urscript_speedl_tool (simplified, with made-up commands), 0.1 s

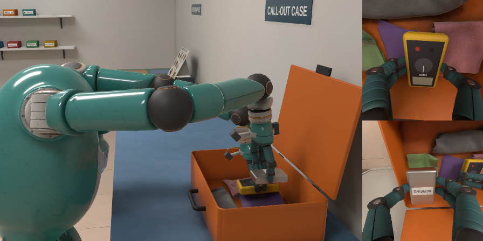R 224 427 1003, 14 99 1, -14 0 99, 51, tips 0 -35 145, 12 33 147, -12 33 146. L 242 548 1197, 25 97 -2, -6 4 100, 64, tips 0 43 145, 12 -38 147, -12 -38 147. Base. Camera 1419, 0 27 96, 100 1 0

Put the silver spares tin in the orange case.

right: speedl(in_tool([0.000, 0.000, 0.000, 0.00, 0.00, 0.00]), a=5)
right: rq_move(183)
right: set_thumb([0.000, 0.000, 0.000])
right: set_index([0.000, 0.000, 0.000])
right: set_middle([0.000, 0.000, 0.000])
left: speedl(in_tool([0.006, 0.000, 0.020, 0.00, 0.00, 0.00]), a=5)
left: rq_move(154)
left: set_thumb([0.000, 0.000, 0.000])
left: set_index([0.000, 0.000, 0.000])
left: set_middle([0.000, 0.000, 0.000])
set_base([0.000, 0.000, 0.00])
